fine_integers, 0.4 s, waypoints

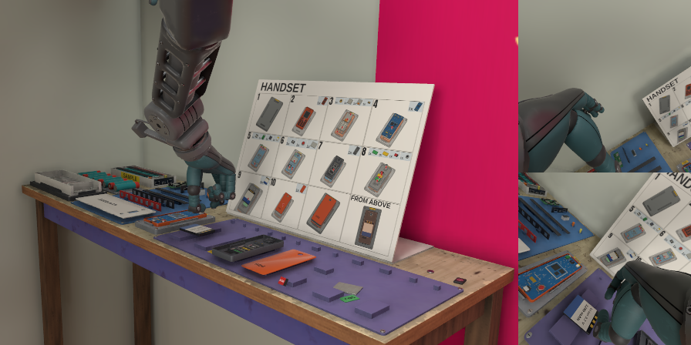R 250 -243 45, 1 1 -100, 98 21 2, 10, tips 17 29 106, 18 65 108, 6 44 74, -10 40 66. L 340 -21 446, 0 0 -100, -100 0 0, 96, tips 15 12 123, 21 -106 124, 4 -106 125, -13 -107 122. Base. Camera -343 -997 296, 68 71 -18, 73 -69 2
25002,-24307,4483,19674,24462,325,999,1737,2923,10646,1795,6470,10809,643,4375,7415,-978,4008,6607,33954,-2068,44556,22218,-22207,0,9600,1510,1202,12308,2106,-10572,12421,399,-10627,12528,-1252,-10685,12157,0,0,0

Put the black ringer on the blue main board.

27442,-40358,4639,19463,23178,-1259,989,1738,2882,10651,1795,6478,10805,642,4377,7372,-978,4009,6563,33995,-2080,44538,22223,-22214,-14,9600,1510,1200,12308,2106,-10572,12421,399,-10627,12528,-1252,-10685,12156,-12,-2,0
